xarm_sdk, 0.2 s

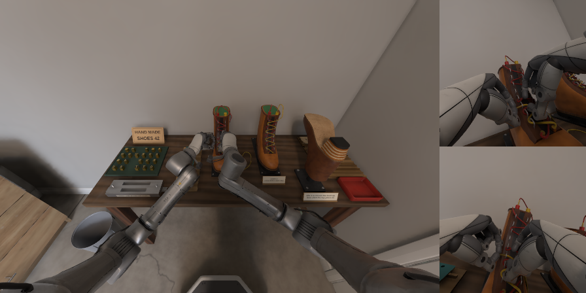R 707 -4 130, 65 27 -71, 76 -20 62, 9, tips 17 32 123, 18 68 124, 7 47 80, -11 43 71. L 719 28 121, 55 -63 -55, -67 6 -74, 0, tips 19 -44 123, 20 -57 124, 7 -48 69, -11 -46 61. Base. Head 0 42. Camera 139 0 615, 74 0 -67, 0 -100 0
right.set_servo_cartesian([706.8, -3.6, 129.9, 138.9, -19.8, 91.5])
right.set_gripper_position(78)
right.move_thumb(16.6, 32.1, 122.6)
right.move_index(18.0, 68.2, 124.2)
right.move_middle(6.8, 47.2, 79.8)
right.move_ring(-10.6, 43.3, 71.0)
left.set_servo_cartesian([719.4, 28.3, 121.2, -126.4, -22.7, -123.0])
left.set_gripper_position(0)
left.move_thumb(18.5, -43.8, 122.5)
left.move_index(19.8, -56.8, 123.5)
left.move_middle(7.3, -48.2, 68.6)
left.move_ring(-10.6, -45.7, 61.3)
base.move(0.0, 0.0, 0.0)
head.move(0.0, 42.0)

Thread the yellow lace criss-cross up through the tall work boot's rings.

right.set_servo_cartesian([696.2, 3.5, 140.3, 137.5, -18.4, 94.7])
right.set_gripper_position(53)
right.move_thumb(16.6, 34.6, 122.7)
right.move_index(17.5, 66.9, 124.1)
right.move_middle(6.7, 47.1, 79.7)
right.move_ring(-10.6, 43.4, 70.7)
left.set_servo_cartesian([714.3, 49.8, 126.4, -127.9, -21.9, -119.1])
left.set_gripper_position(1)
left.move_thumb(19.5, -49.9, 119.6)
left.move_index(20.5, -52.6, 121.5)
left.move_middle(7.3, -48.2, 68.5)
left.move_ring(-10.6, -45.7, 61.9)
base.move(-0.1, 0.0, 0.0)
